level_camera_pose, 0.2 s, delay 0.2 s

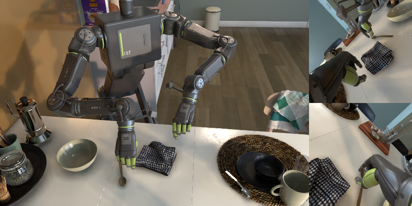R -109 746 664, 3 100 6, 1 6 -100, 10, tips 15 29 124, 15 65 126, 6 43 74, -10 40 66, -22 39 60. L 71 721 793, -7 99 -13, 43 15 89, 14, tips 15 -27 124, 15 -67 125, 7 -44 74, -10 -40 66, -21 -39 60. Camera 814, -2 58 82, 100 4 0
R473686416503600506501506400010t500500500i500500500m500500500r500500500l500500500 L518680448493599487543515589014t500500500i500500500m500500500r500500500l500500500

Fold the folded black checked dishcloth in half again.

R472684416501600499502499400010 Lr500500499l500500499
